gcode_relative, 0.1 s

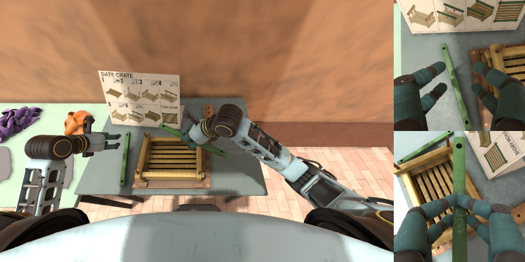R 394 36 1023, 27 52 -81, 89 -45 0, 0, tips 19 -7 127, 19 3 125, -19 16 130, -19 -16 130. L 401 359 985, 57 -9 -82, -15 -99 0, 38, tips 19 27 131, 19 -27 131, -19 -27 131, -19 27 131. Base. Head 0 57. Camera 122 1 1488, 54 0 -84, 0 -100 0

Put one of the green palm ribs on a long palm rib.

T1 G91 G1 X-17.0 Y14.6 Z-6.7 A-0.2 B-0.1 C4.0 S0.0
T2 G91 G1 X0.0 Y0.3 Z-0.1 A0.0 B0.0 C0.0 S38.1
